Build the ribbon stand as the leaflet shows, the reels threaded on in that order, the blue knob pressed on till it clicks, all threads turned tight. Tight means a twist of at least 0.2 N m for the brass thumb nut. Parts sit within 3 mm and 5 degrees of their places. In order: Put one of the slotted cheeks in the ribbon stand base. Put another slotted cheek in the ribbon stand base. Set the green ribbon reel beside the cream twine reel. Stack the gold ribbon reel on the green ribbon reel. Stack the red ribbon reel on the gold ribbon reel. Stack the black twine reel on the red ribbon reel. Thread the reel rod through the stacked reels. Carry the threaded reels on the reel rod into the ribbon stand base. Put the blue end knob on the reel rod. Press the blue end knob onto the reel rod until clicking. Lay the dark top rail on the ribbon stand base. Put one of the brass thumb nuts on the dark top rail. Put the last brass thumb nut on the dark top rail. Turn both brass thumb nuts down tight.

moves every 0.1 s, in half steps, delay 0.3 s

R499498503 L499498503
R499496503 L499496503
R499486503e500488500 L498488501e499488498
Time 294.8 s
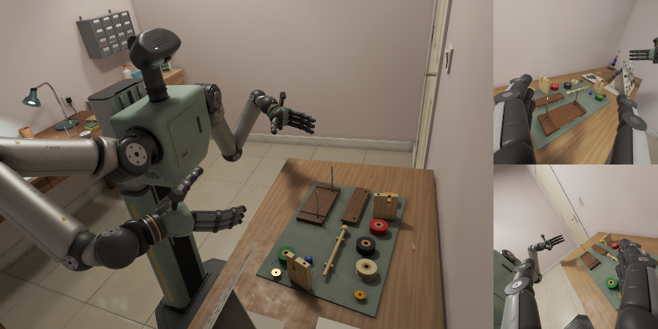C531 R463608397573506568560542432126t500425645i523574647m500574647r477574647e352560382 L520632519533507406407486467126t500576645i523426647m500426647r477426647e451684586

R498474501e500476500 L498476501e497476499
R496466502e502464499 L499466503e497466499
R497456503e500460500 L499456503e503460501
R499446503e497456503 L499448503e508456503
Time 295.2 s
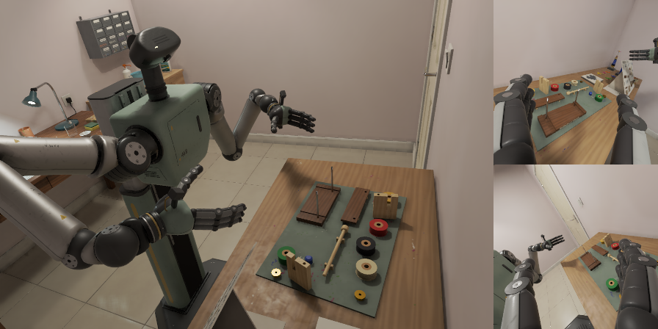C531 R463606397573506568560543432126t500425645i523574647m500574647r477574647e352559382 L520630518533507406407486467126t500576645i523426647m500426647r477426647e451683586

R499448503e497456503 L499448503e506456504
R499454503e500458500 L496454502e501458502
R499458503e500460500 L496458502e499460498
R498458501e500460500 L498458501e499460498
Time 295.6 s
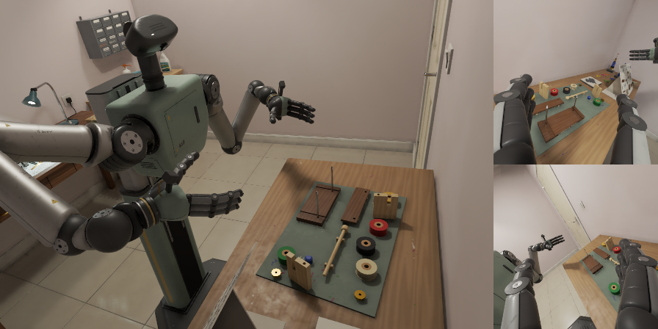C531 R463596396573506568560542432126t500425645i523574647m500574647r477574647e351551382 L520620519533507406407486466126t500576645i523426647m500426647r477426647e452674587

R498456501e500458500 L499456503e500458500
R499456503e500458500 L499456503e500458500
R497456503e500458500 L499458503e500458500
R497456503e500458500 L498458501e500458500
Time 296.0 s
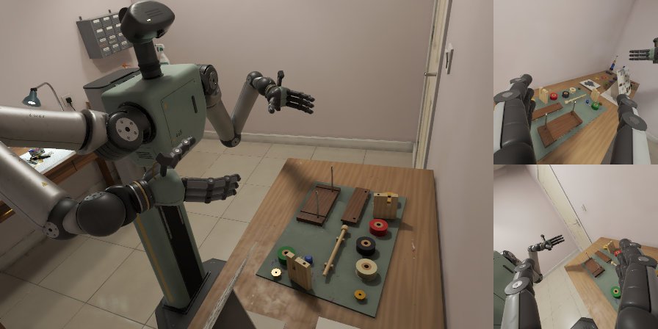C531 R463587396573506568560543432126t500425645i523574647m500574647r477574647e351542382 L520611518533507406407486466126t500576645i523426647m500426647r477426647e452665587

R499456503e500458500 L498456501e500458500
R499458503e501460497 L499458503e499460498
R498458501e502458499 L499458503e499458498
R498460501e502458499 L499460503e497460499
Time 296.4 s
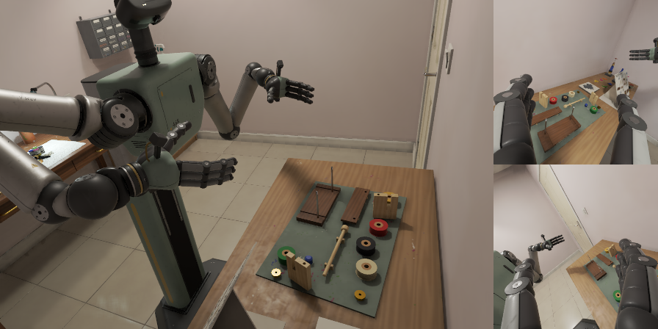C531 R463577397573506568560542432126t500425645i523574647m500574647r477574647e351532382 L520602518533507406407486467126t500576645i523426647m500426647r477426647e452655587

R499458503e500460500 L499458503e498460501
R497458503e500460500 L497458503e498460501
R497460503e501460497 L496462502e497460497
R499470503e504462494 L498472501e489464494
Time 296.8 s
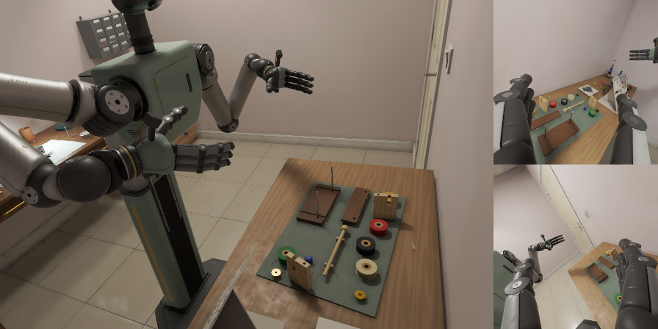C531 R463569396573506568560543432126t500425645i523574647m500574647r477574647e351523382 L520593519533507406407486466126t500576645i523426647m500426647r477426647e452646587

R499480503e504474494 L499480503e491476495
hold
hold
hold
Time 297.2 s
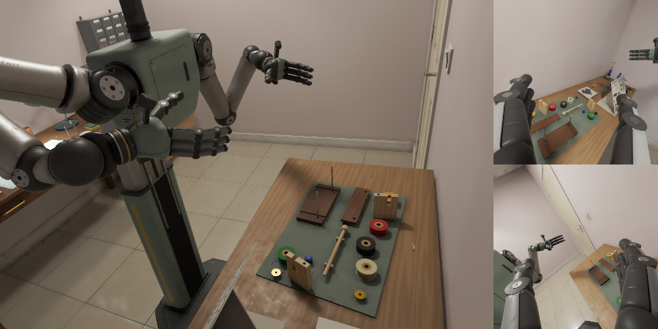C531 R463561397573506568560542432126t500425645i523574647m500574647r477574647e351514382 L520585518533507406407486467126t500576645i523426647m500426647r477426647e451638586

hold
hold
B501501499
B504510492
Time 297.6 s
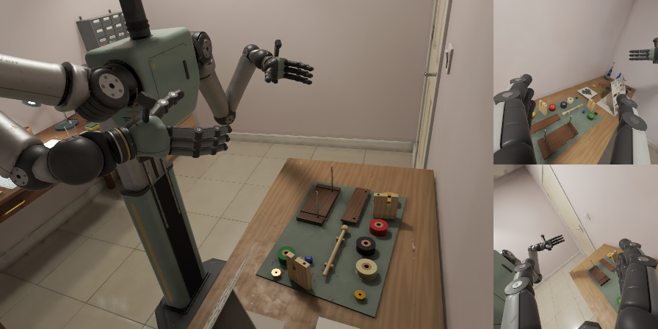C531 R463561397573506568560542432126t500425645i523574647m500574647r477574647e352513381 L520585519533507406407486466126t500576645i523426647m500426647r477426647e451637586

B509525480
B514538470
L509504515 B517544465
B516543466
B513535473
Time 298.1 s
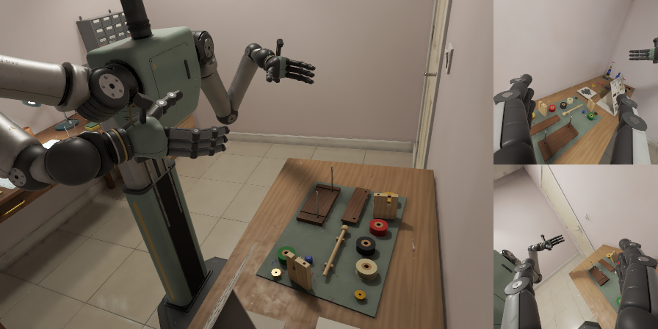C531 R462561397575505566558543431126t500425645i523574647m500574647r477574647e352513387 L522584517530508405406487469126t500576645i523426647m500426647r477426647e456637589

B508520484
hold
hold
hold
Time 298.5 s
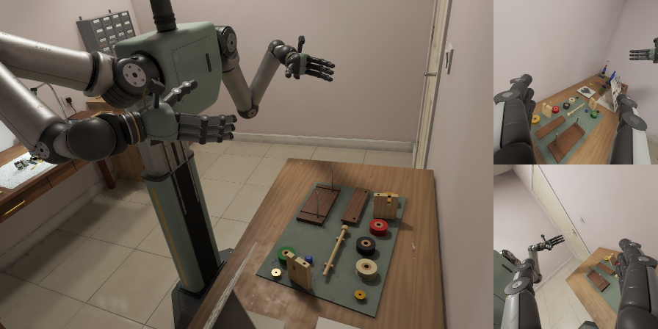C531 R468560409581507558550542424126t500425645i523574647m500574647r477574647e354513407 L540586523520507402403486479126t500576645i523426647m500426647r477426647e480636597

hold
hold
hold
hold
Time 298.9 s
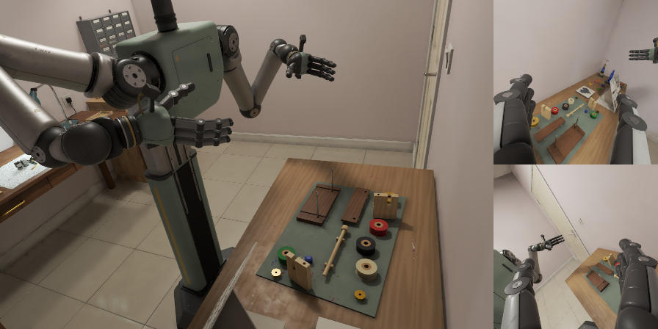C531 R465561406582506558550543425126t500425645i523574647m500574647r477574647e354513407 L538585519520507402403487479126t500576645i523426647m500426647r477426647e479637597

R495500499
hold
hold
R499498503535502523500t500503500i500497500m500497500r500497500
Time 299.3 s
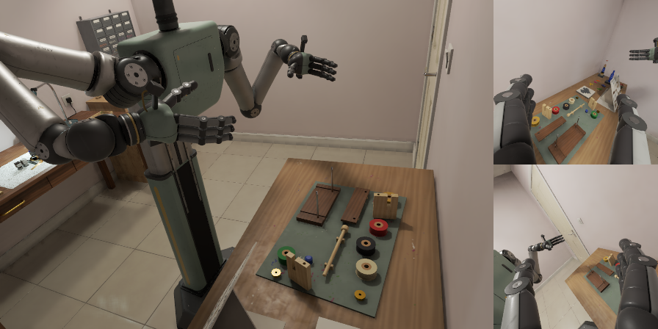C531 R467561408581506558550542425126t500425645i523574647m500574647r477574647e354513407 L539585521520507402403486479126t500576645i523426647m500426647r477426647e479636597

R500498504568506548500t500507500i500493500m500493500r500493500
R500498504581508557500t500510500i500490500m500490500r500490500
R498498504582508556500t500511500i500490500m500490500r500490500
R497498502582506556500t500509499i500490499m500490499r500490499
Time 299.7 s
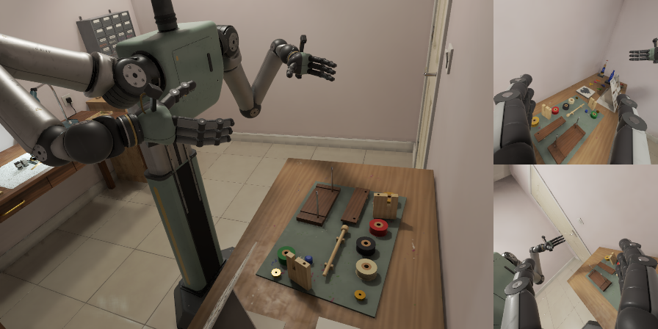C531 R466561407581506558546553429126t500425645i523573647m500573647r477573647e353514407 L539585520520507402403486479126t500576645i523426647m500426647r477426647e479636597

R498498501582506556500t500507500i500490500m500490500r500490500
R499498503582508556500t500506500i500489500m500489500r500489500
R499498503583508557500t500506500i500489500m500489500r500489500
R499498503581506557500t500507500i500489500m500489500r500489500
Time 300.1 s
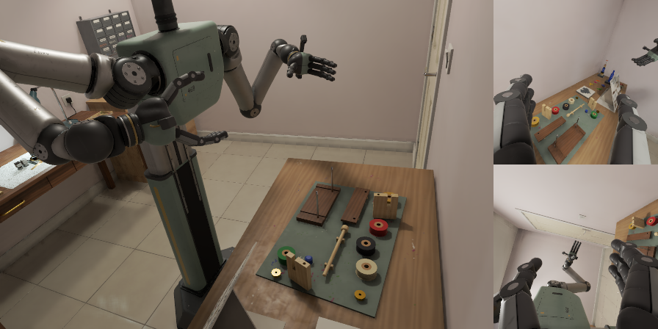C531 R466561407581506558509597476105t500437645i523560647m500560647r477560647e350517408 L539585521520507402403486479126t500576645i523426647m500426647r477426647e479636597

R498498504580506555500t500508499i500489500m500489500r500489500e494508501
R498498504582508556500t500508499i500489500m500489500r500489500
R499498503583508557500t500509500i500488500m500488500r500488500
R499498503582506556500t500510500i500488500m500488500r500488500
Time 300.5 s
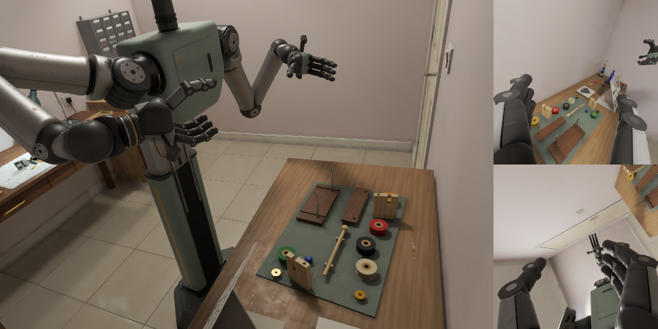C531 R466561407581506558467587536086t500444646i523547647m500547647r477547647e348520408 L539585521520507402403486479126t500576645i523426647m500426647r477426647e479636597

R497498502578506551500t500510500i500488500m500488500r500488500
R497498502547504532500t500510500i500493500m500493500r500493500
R498498504516502511500t500510500i500495500m500495500r500495500
R499498503t500511500i500496500m500496500r500496500
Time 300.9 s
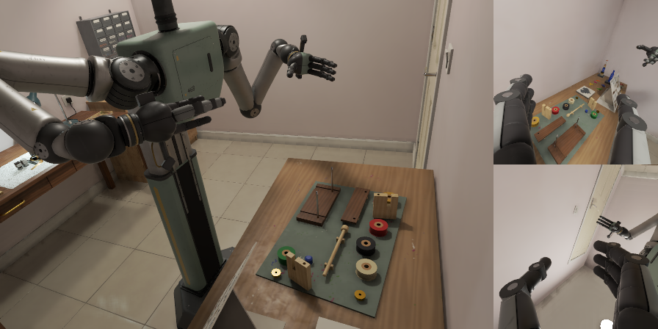C531 R466561407581506558443531576064t500453645i523534647m500534647r477534647e346523408 L539585521520507402403486479126t500576645i523426647m500426647r477426647e479636597

Rt500512500
Rt500502499
Rt500510497i500494498m500494498r500494498
R496498505t500503500i500499500m500499500r500499500
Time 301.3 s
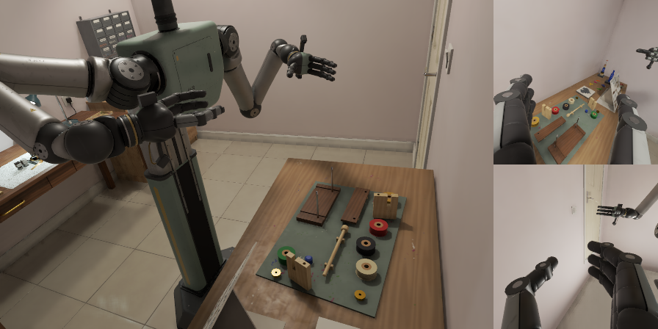C531 R466561407582506558442505581045t500464645i523526647m500526647r477526647e345524409 L539585521520507402403486479126t500576645i523426647m500426647r477426647e479636597

R497496507t500504500
Ri500501500m500501500r500501500
Rt500509498i500496499m500496499r500496499
Rt500502500i500501500m500501500r500501500
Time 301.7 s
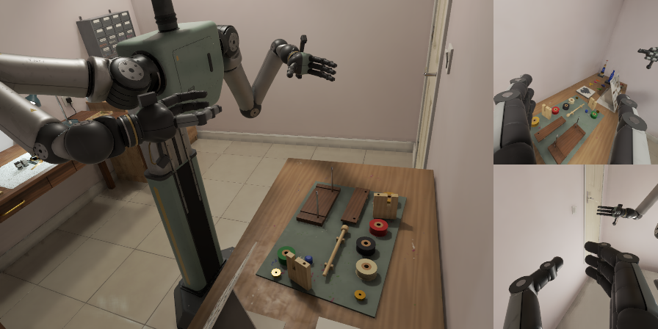C531 R466561407582506558442505581032t500472644i523522646m500522646r477522646e345524409 L539585520520507402403486479126t500576645i523426647m500426647r477426647e479637597

hold
hold
R503500501503502501500t500498501
R509500499508504502500
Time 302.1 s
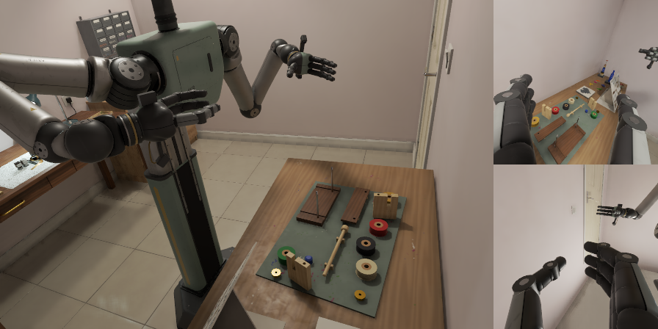C531 R466561408582506558442505581026t500477644i523521646m500521646r477521646e345524409 L539585521520507402403486479126t500576645i523426647m500426647r477426647e479637597

R516502495516508504500
R524504490523514507500
R532506488528516509500
R537508485536518509500e513520476
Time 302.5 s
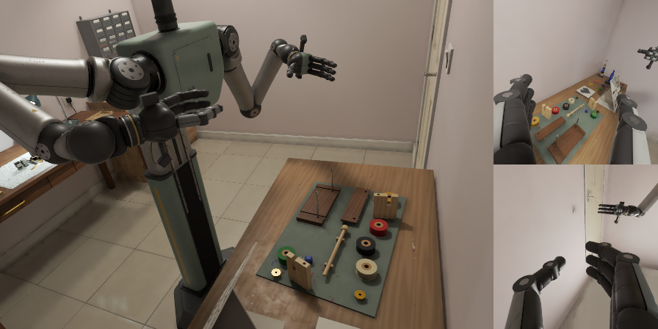C531 R468561407583505556444501583031t500475645i523524646m500524646r477524646e345525408 L539585521520507402403486479126t500576645i523426647m500426647r477426647e479637597

R543512481543522509500e516524472
R548516478550524510500e515534470
R549522477557526510500e518538468
R550526475563528511500
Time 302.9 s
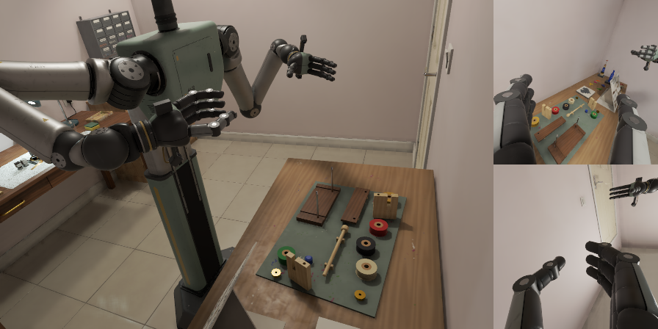C531 R475563403589498546455477586031t500474645i523524646m500524646r477524646e347529404 L539585521520507402403486479126t500576645i523426647m500426647r477426647e479637597

R549532473568528513500
R550538475574528511500
R548546476579530511500
R545554478583532511500
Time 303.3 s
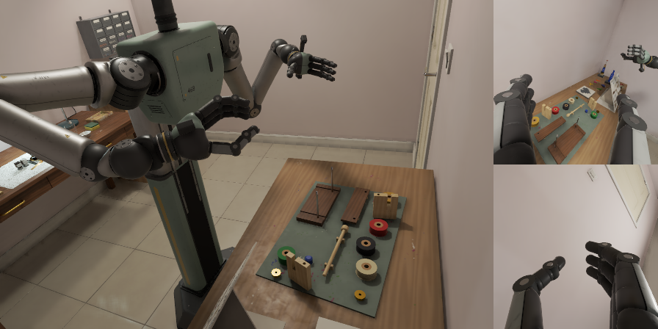C531 R487568397596491525475436573031t500474645i523524646m500524646r477524646e351537397 L539585520520507402403486479126t500576645i523426647m500426647r477426647e479637597

R538560482587532509500
R532568488588534507500
R527576495588536507500
R521578504587536506500
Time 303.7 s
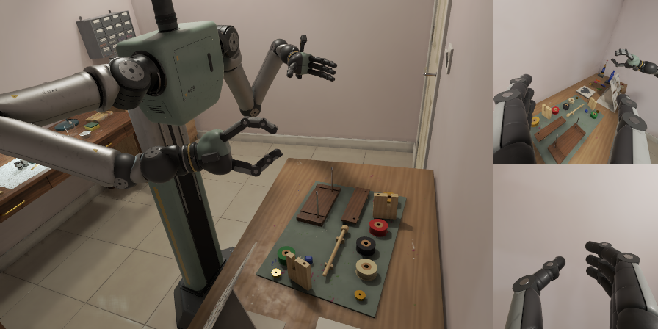C531 R498579391600492498493404526031t500474645i523524646m500524646r477524646e358548390 L539585520520507402403486479126t500576645i523426647m500426647r477426647e479637597

R514582512586538504500
R507584519581540503500
R500582528578540502500
R491582536575542504500e549550489
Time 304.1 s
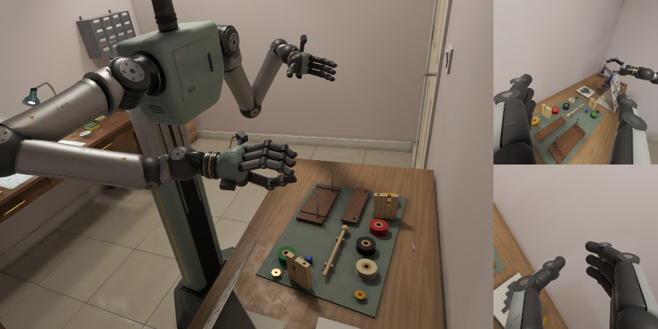C531 R504596389596509472497408460031t500474645i523524646m500524646r477524646e367560384 L539585521520507402403486479126t500576645i523426647m500426647r477426647e479637597

R485576542569544503500e551546492
R480570545562544502500e552552497
R475566548556542504500e547546500
R472558550550540505500e545542501
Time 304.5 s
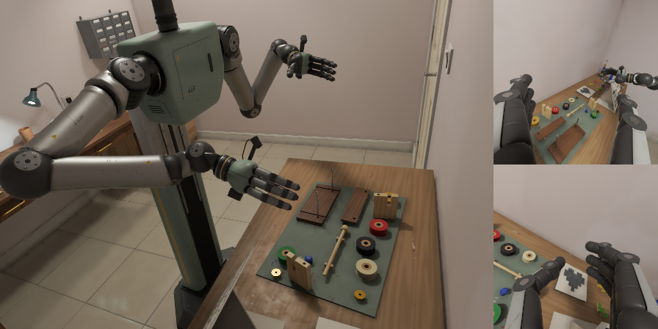C531 R503615395584533457480445419031t500474645i523524646m500524646r477524646e377573382 L539585521520507402403486479126t500576645i523426647m500426647r477426647e479637597

R470548551543538505500e543538505
R467544550538536505500e538538505
R468536545531534505500
R469530542526530505500
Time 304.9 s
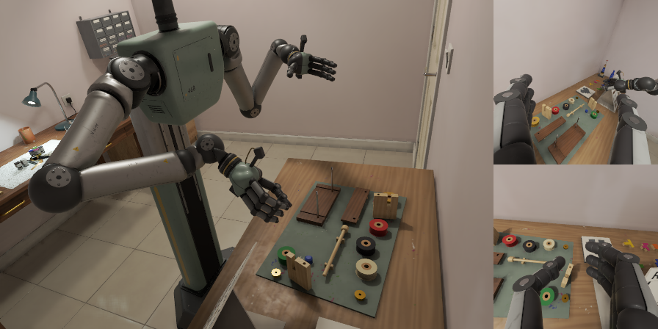C531 R497629404568555451455480413031t500474645i523524646m500524646r477524646e387583381 L539585521520507402403486479126t500576645i523426647m500426647r477426647e479637597

R473522537522524505500
R476518531516520504500
R481512523511516503500
R486506515507512503500
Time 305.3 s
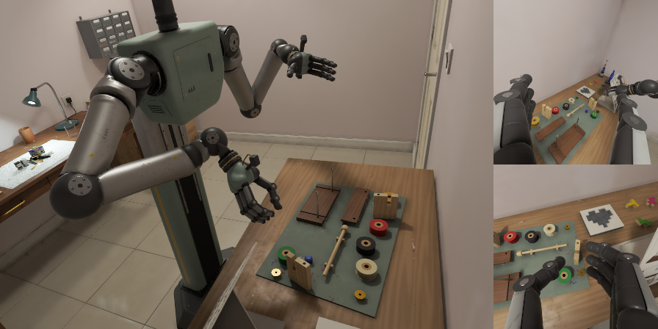C531 R491637413554569451435496424031t500474645i523524646m500524646r477524646e394589382 L539585521520507402403486479126t500576645i523426647m500426647r477426647e479637597

R492504510504506502500
R496500505
hold
hold
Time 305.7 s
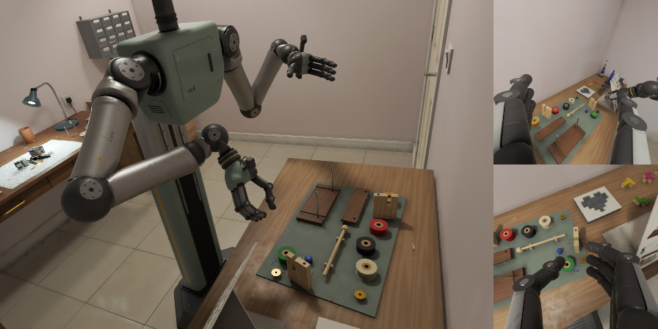C531 R487640417547574451428500431031t500474645i523524646m500524646r477524646e398593384 L539585521520507402403486479126t500576645i523426647m500426647r477426647e479637597

R500502500
R505518492
R511536487
R519556477
R525570471
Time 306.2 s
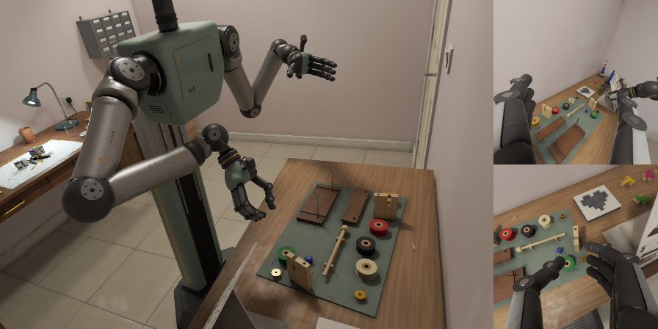C531 R487640418547574451427501431031t500474645i523524646m500524646r477524646e398594384 L539585521520507402403486479126t500576645i523426647m500426647r477426647e479637597

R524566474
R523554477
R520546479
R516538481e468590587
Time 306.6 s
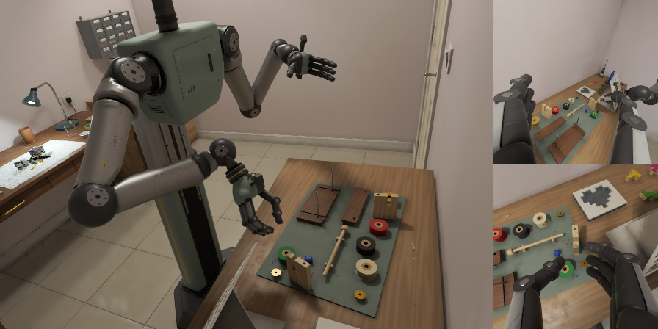C531 R491652413546574452427500431031t500474645i523524646m500524646r477524646e398600387 L539585521520507402403486479126t500576645i523426647m500426647r477426647e479637597

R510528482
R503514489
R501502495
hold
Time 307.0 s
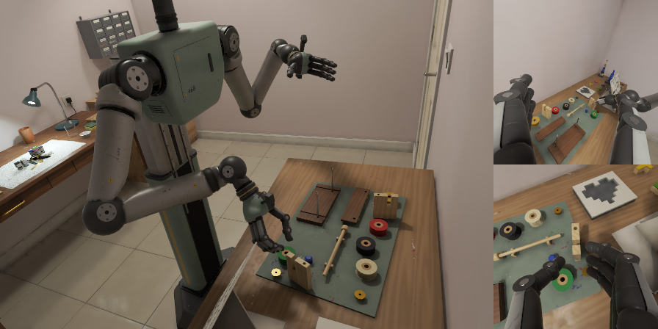C531 R496663408546574452428501431031t500474645i523524646m500524646r477524646e392618402 L539585521520507402403486479126t500576645i523426647m500426647r477426647e479636597

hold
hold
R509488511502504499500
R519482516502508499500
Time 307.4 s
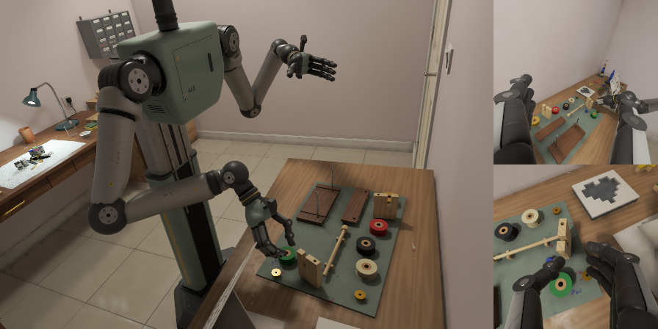C531 R497665407546574451427501431031t500474645i523524646m500524646r477524646e390622407 L539585521520507402403486479126t500576645i523426647m500426647r477426647e479636597

R528486511502512499500
R532496507502512499500
R527504502
R514510496500502500500
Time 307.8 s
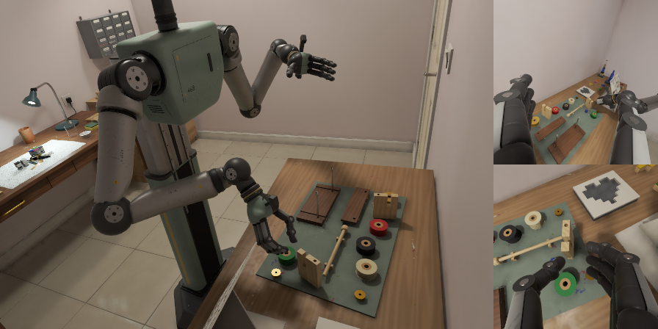C531 R499663409546574451426502433031t500474645i523524646m500524646r477524646e398618401 L539585521520507402403486479126t500576645i523426647m500426647r477426647e479636597

R500508496
hold
hold
hold
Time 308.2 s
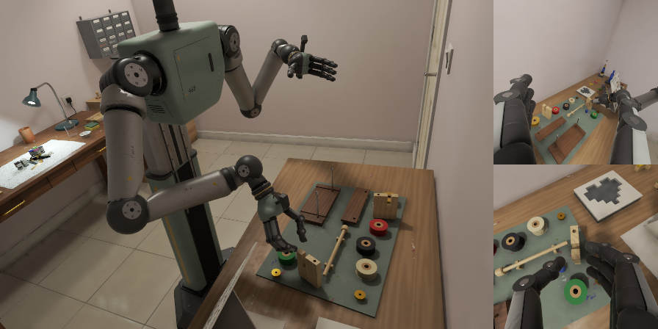C531 R505664408543574448422502438031t500474645i523524646m500524646r477524646e406618401 L539585521520507402403486479126t500576645i523426647m500426647r477426647e479636597

hold
hold
R509512492
R521528480
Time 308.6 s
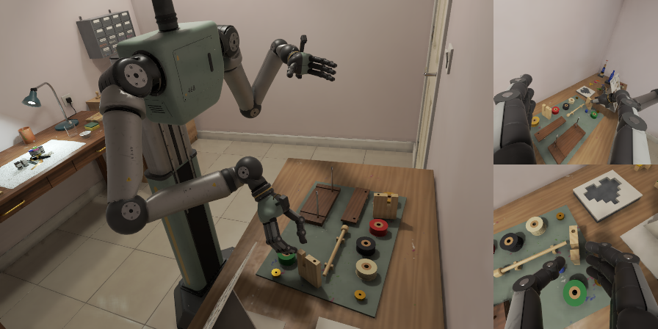C531 R505664408543574449422502438031t500474645i523524646m500524646r477524646e405619401 L539585521520507402403486479126t500576645i523426647m500426647r477426647e479636597

R521538476498500501500
R520540472
R519538473
R513532478
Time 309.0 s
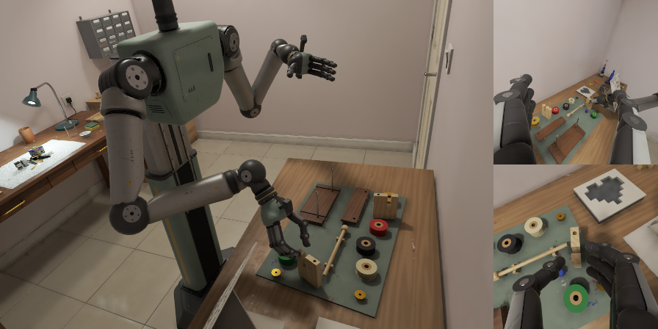C531 R507667406543574449422502438031t500474645i523524646m500524646r477524646e403625408 L539585521520507402403486479126t500576645i523426647m500426647r477426647e479636597

R507516489
hold
hold
hold
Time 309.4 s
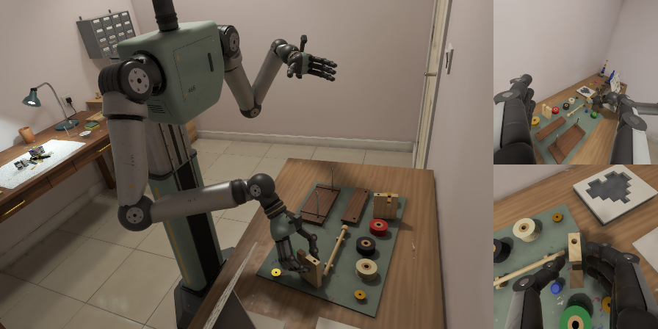C531 R512675400542574448422501438031t500474645i523524646m500524646r477524646e401633420 L539585521520507402403486479126t500576645i523426647m500426647r477426647e479636597

hold
hold
R497498499
R499498498
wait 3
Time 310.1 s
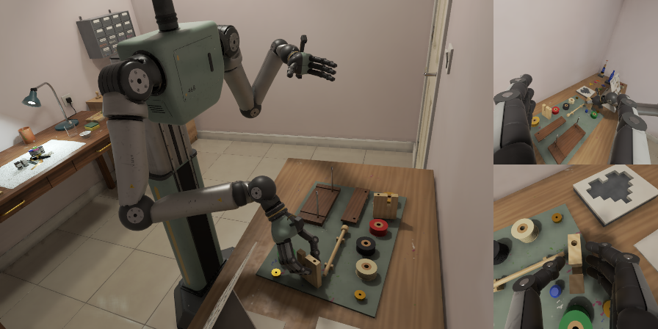C531 R512676400543574448422501438031t500474645i523524646m500524646r477524646e401634421 L539585521520507402403486479126t500576645i523426647m500426647r477426647e479636597

Rt500503500i500497500m500497500r500497500 L503506493504506495500t500496500i500504500m500504500r500504500e508490521
Rt500505500i500495500m500495500r500495500 L507516484509512488500t500493500i500507500m500507500r500507500e517476544
L513524478515516482500t500490500i500510500m500510500r500510500e530464561
Rt500505500i500495500m500495500r500495500 L516528472517520478500t500489500i500510500m500510500r500510500e544450569
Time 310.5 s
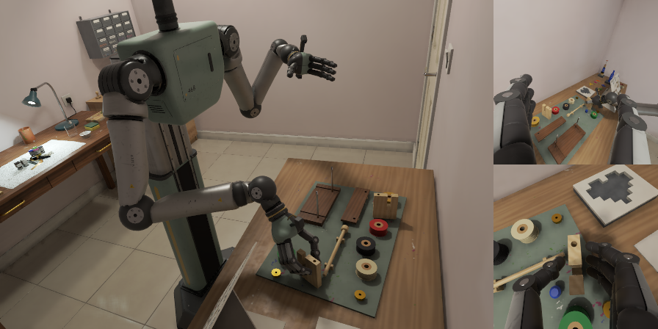C531 R512676400543574448422501438031t500474645i523524646m500524646r477524646e401634421 L539585521519507402403487480126t500576645i523426647m500426647r477426647e479636597

Rt500505500i500495500m500495500r500495500 L518532468518522475500t500491500i500510500m500510500r500510500e555438572
R497500499t500505500i500495500m500495500r500495500 L518534468518522475500t500492500i500511500m500511500r500511500e561432563
Rt500505500i500495500m500495500r500495500 L517534466519524477500t500494500i500511500m500511500r500511500e569438538
R497494499t500505500i500495500m500495500r500495500 L516530465518524475500t500494500i500511500m500511500r500511500e574436523
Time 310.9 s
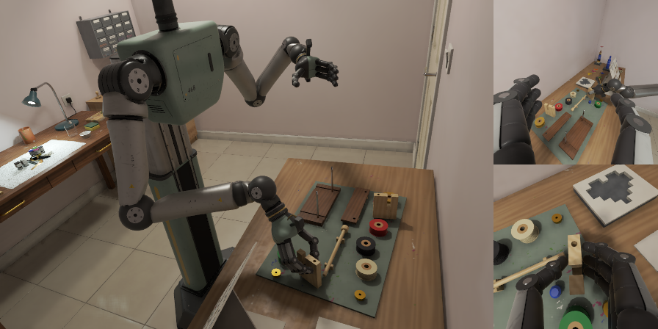C531 R512676400543574448422501438021t500479645i523518646m500518646r477518646e401634421 L542591515508517402400502493108t500564645i523438647m500438647r477438647e485629609

R498476501t500500499i500495500m500495500r500495500 L516532465518522475500t500494500i500511500m500511500r500511500e575430520
R499456510502498499500t500504498i500499499m500499499r500498499 L516534465518522475500t500493499i500511500m500511500r500511500
R506444536502494499500t500510496i500497498m500496498r500496498 L514532466518522475500t500492499i500511500m500511500r500511500
R511444566500488500500t500517493i500495497m500494497r500494497 L514532466520522474500t500490500i500512500m500512500r500512500
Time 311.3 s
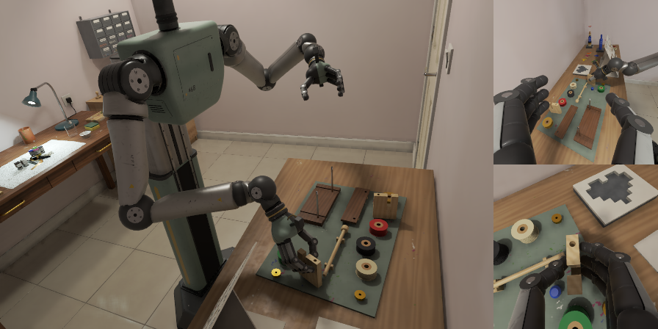C531 R512675400543574448422501438013t500483645i523514647m500514647r477514647e401633421 L547600508494531405403520512088t500557646i523451647m500451647r477451647e500615619

R514450582500486500500t500517493i500493497m500493497r500493497 L516532465521524476500t500490500i500512500m500512500r500512500e572448468
R516456588500486500500i500492497m500492497r500492497 L516532465521524476500t500490500i500512500m500512500r500512500e569450463
R516456593500484500500 L516532465520522474500t500490500i500506500m500506500r500506500e564456455
R514456594500484500500t500514494 L513532464518522475500t500490500i500506500m500506500r500506500e557460452
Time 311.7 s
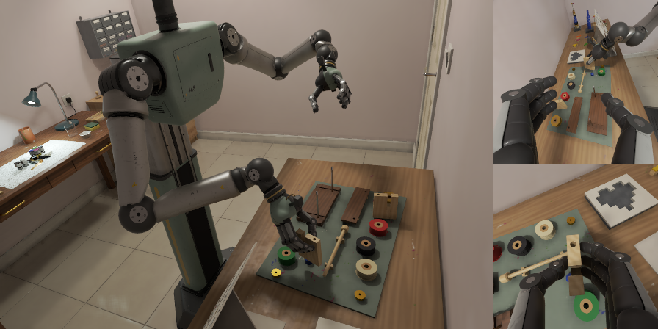C531 R514664410546574451426502433011t500485644i523513646m500513647r477513647e405628413 L551608500486546412411533532067t500549645i523464647m500464647r477464647e515604617

R514456597501484502500e576456482 L514532466520522474500t500489500i500504500m500504500r500504500e554458446
R514456597501484502500e568474501 L514532466520522474500t500488500e551460441
R515456598501484502500 L513534464520522474500t500498499e547458439
R516456596500482500500 L513534464519522477500t500494498i500504499m500504499r500504499e544458437
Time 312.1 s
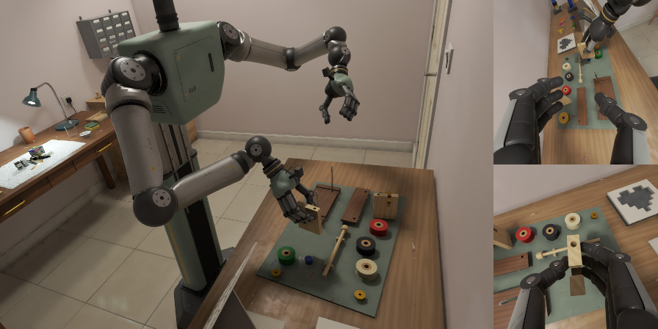C531 R518655430552573456434502425011t500485644i523513646m500513646r477513647e424613398 L555616493481562424426542552047t500538645i523473647m500473647r477473647e530593608

R515458591502484499500 L513532464519524477500t500497500i500501500m500501500r500501500e540456434
R514464582502486499500 L513534464520524474500t500495500e536456432
R508482560500490500500 L513534464520522474500i500499500m500499500r500499500e530456430
R503500536500492500500 L512534465520522474500t500496499i500502499m500502499r500502499e526452431
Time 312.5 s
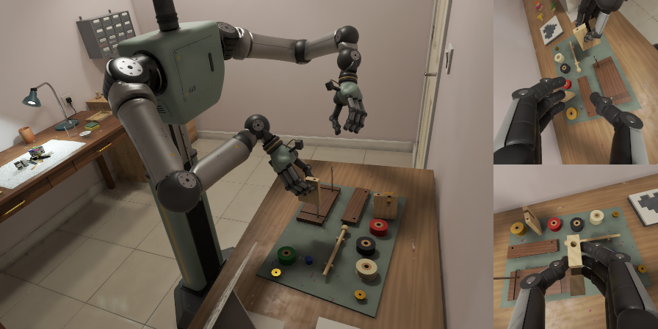C531 R521646451557573463444501417011t500485644i523513646m500513646r477513647e440606400 L560624485481575437444544570036t500530644i523477647m500477647r477477647e540584596

R499504514 L513532464520522474500t500498500i500499500m500499500r500499500e521452427
L512534462520522474500i500499500m500499500r500499500e516454422
L512534462520522474500e511454421
L514534466518522475500e507462419
